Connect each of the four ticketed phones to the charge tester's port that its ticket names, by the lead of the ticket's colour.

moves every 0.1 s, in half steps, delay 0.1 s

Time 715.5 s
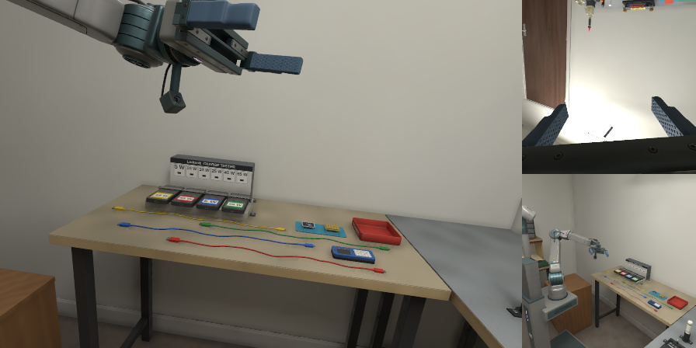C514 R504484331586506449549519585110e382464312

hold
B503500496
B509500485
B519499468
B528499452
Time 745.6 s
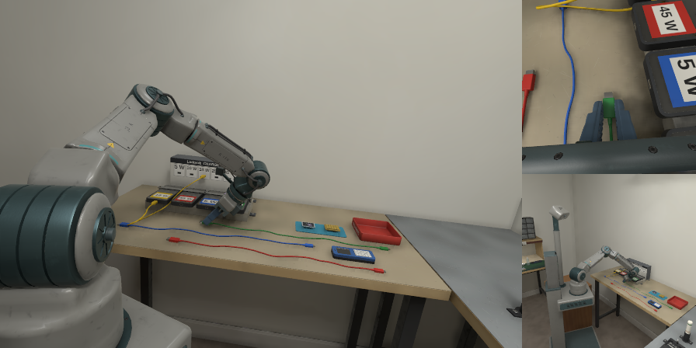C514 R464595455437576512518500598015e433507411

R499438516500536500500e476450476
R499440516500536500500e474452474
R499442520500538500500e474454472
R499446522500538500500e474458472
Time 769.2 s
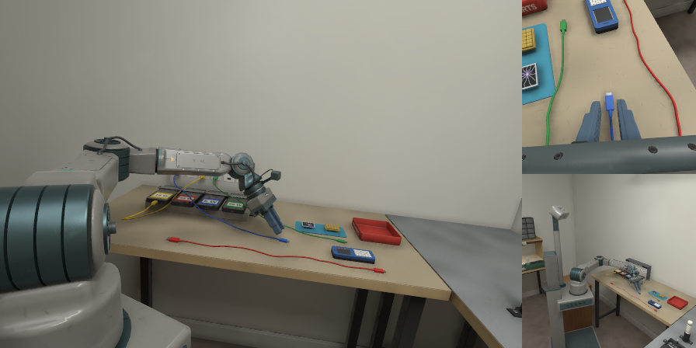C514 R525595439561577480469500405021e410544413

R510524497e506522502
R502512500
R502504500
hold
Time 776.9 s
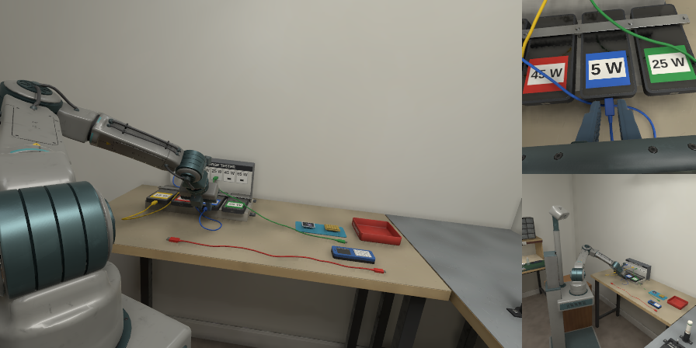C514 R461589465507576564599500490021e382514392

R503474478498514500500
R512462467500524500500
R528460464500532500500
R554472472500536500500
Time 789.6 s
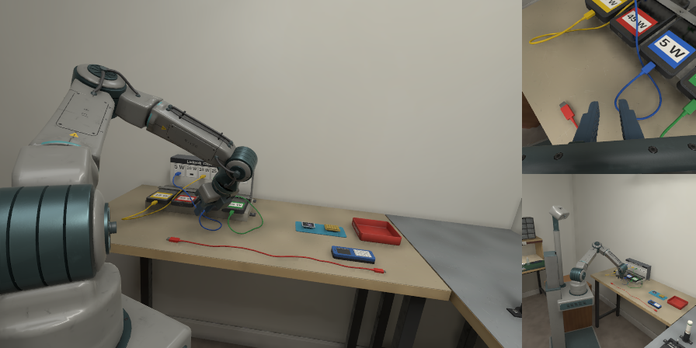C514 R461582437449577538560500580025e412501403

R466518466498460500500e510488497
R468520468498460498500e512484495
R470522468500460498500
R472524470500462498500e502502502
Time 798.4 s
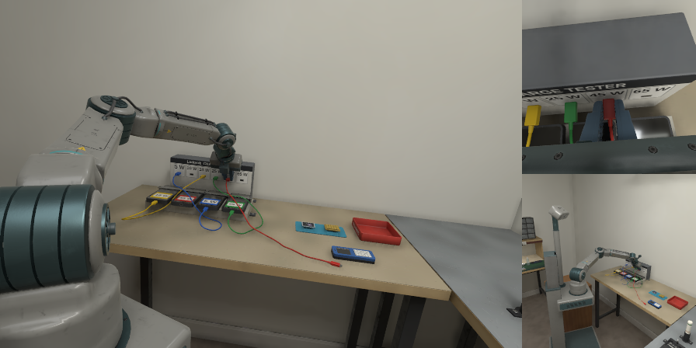C514 R474575512506579561599500489015e413518411

R500500496
hold
hold
R500500496500500500510
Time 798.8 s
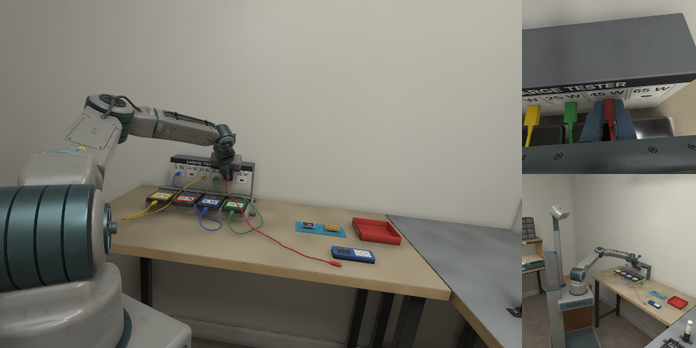C514 R474575512507578563599500490015e412517410

hold
R500498498
hold
R502498498e496506500
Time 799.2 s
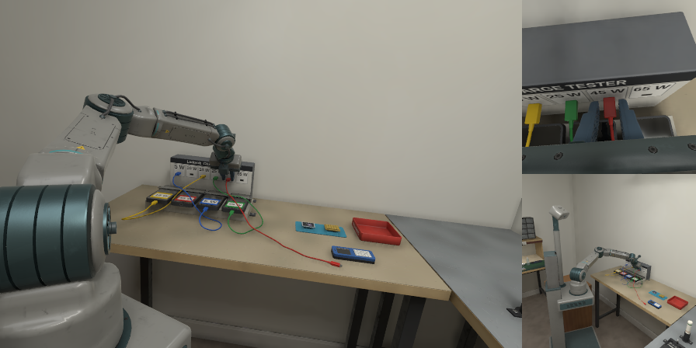C514 R474575511507577563599500490025e412517410

R501490484500508500500
R500484466500516500500
R506476445500526500500
R519478433498534500500
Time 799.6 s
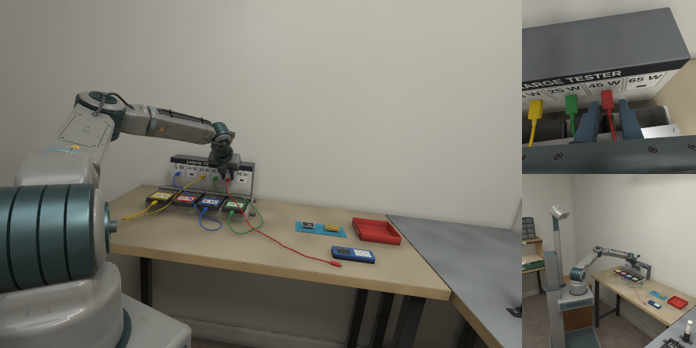C514 R475572505513577562598500479025e406515407

R537490427498538500500e458494479
R555502426500540500500e471506488
R563510428500540500500e482508493
R565510427498540500496e490510499
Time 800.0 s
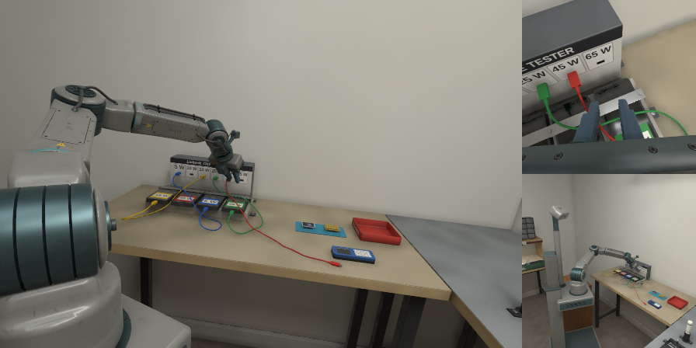C514 R485572490530577556588500453025e399514404

R567512427498540500500e494510500
R567512427500540500500e496514502
R565512427500538500500e500516506
R565512425498538500500e503518508
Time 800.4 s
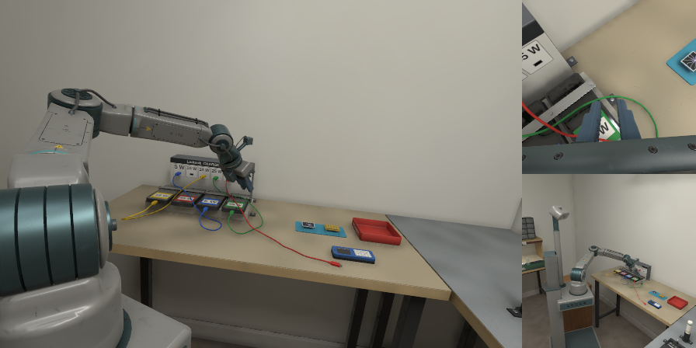C514 R499574475544578545571501430021e398516404

R567512425498540500500e509522511
R565512425500540500500
R563510426500540500500
R563510426500540500500e519522515
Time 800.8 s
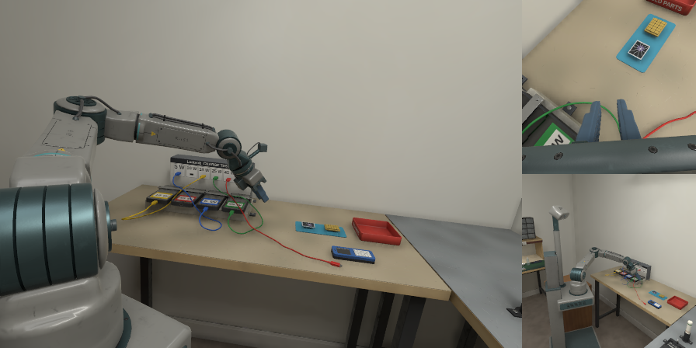C514 R512576459555578531549501413021e400520406

R565512425498540500500e523530518
R563512426498538500500e529532520
R563510426500538500500e533528520
R563510426500540500500e535528520
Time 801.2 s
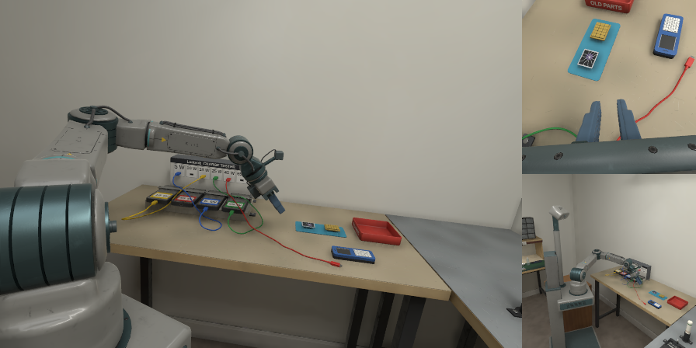C514 R526578444561578514522500403021e406526410

R561512424500540500500e539530519
R559516426498540500500
R559518426500540500500
R557522430500538500500
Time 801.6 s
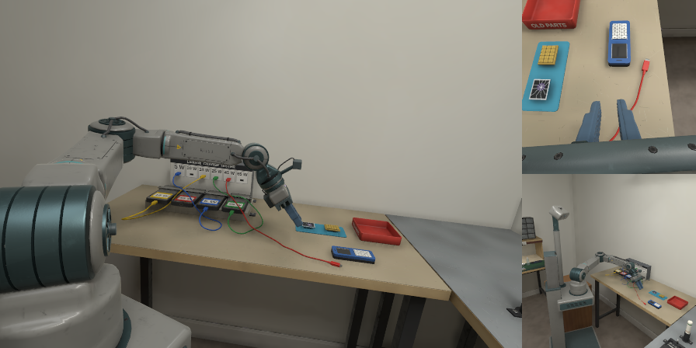C514 R538582428562578496493500400021e416532414

R548526439500534500500e547536515
R539528449498528500500e539538511
R529524462500522500500e531532508
R520518473500516500500
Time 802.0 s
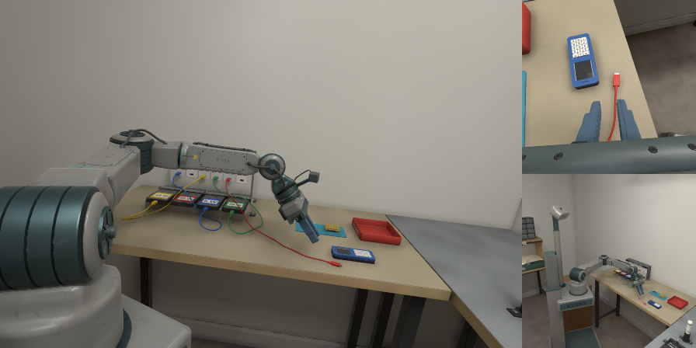C514 R547587417560578483472500404021e425539417

R511508487
hold
R500500500500500500500
hold
R502502498
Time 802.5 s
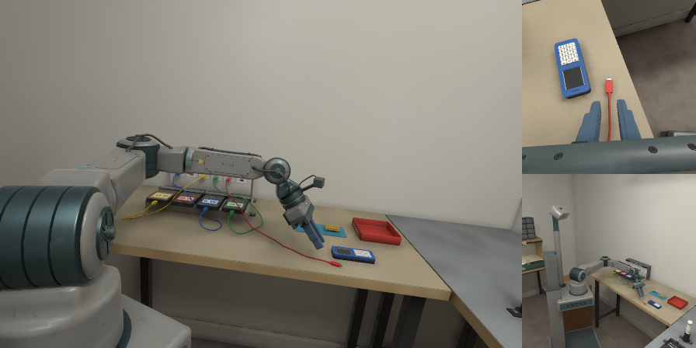C514 R549588415560578480469500405021e427540417

R520514493500504500500
R537528487500506500500
R547536483500508500500
R543534483500508500500
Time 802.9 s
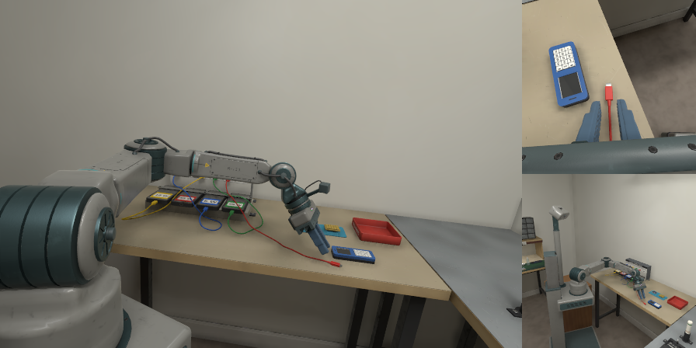C514 R555593413559578478465500406021e433542418

R529530490
R516526495e512522503
R506516498e504516500
hold
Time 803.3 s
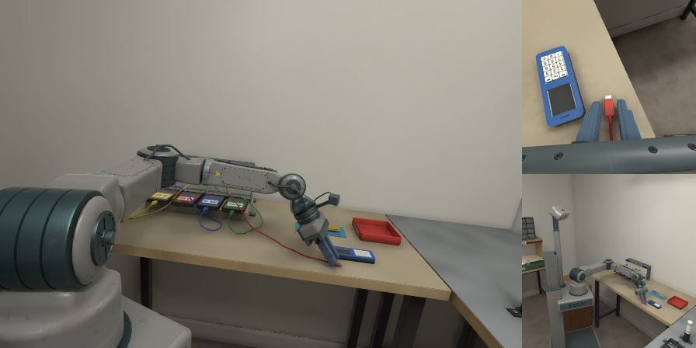C514 R559599412558578477463500407021e438547418

hold
hold
hold
R500498500500500500479
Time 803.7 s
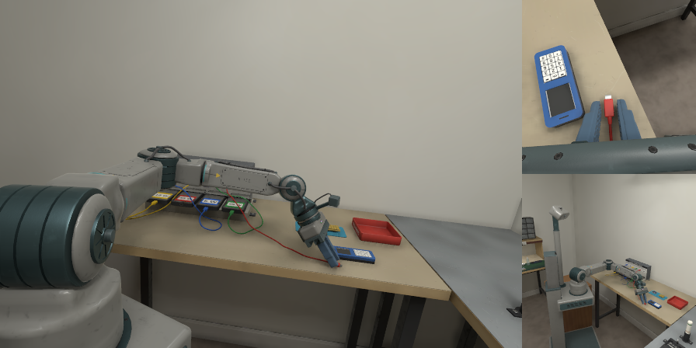C514 R559598412558578477463500407021e438546418

hold
hold
hold
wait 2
R494480502500494500500
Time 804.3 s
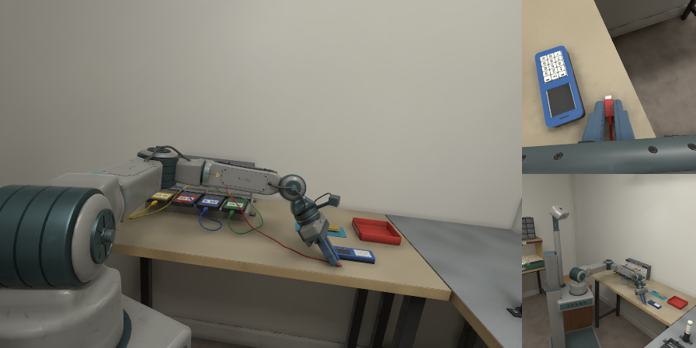C514 R559598412558578477463500407011e438546418

R488458507500486498500
R479432511500476498500
R471422514500470500500e457428493
R453428519500466500500e445430488
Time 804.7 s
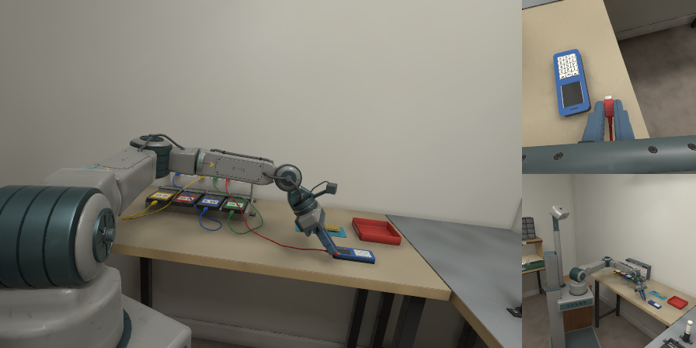C514 R555586414562578486478500402011e432535418

R436446524500462500500e433440483
R416470532500460500500e416446476
R404488535500460500500e412456470
R398498537500462500500e407464464
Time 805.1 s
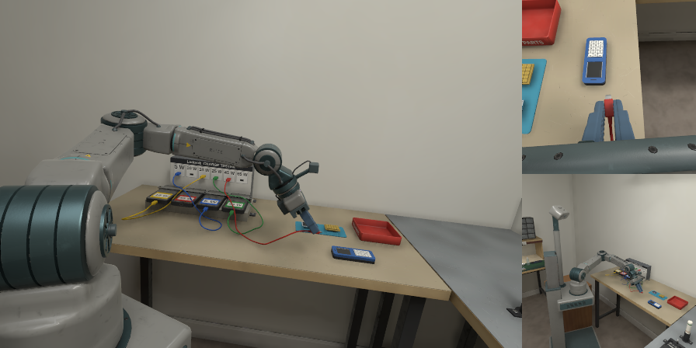C514 R539579420563578504506500400011e415523413

R398500537500462500500e411468460
R396500537500462500500e415472456
R396500537500460500500e419476453
R396500537500460500500e425480451
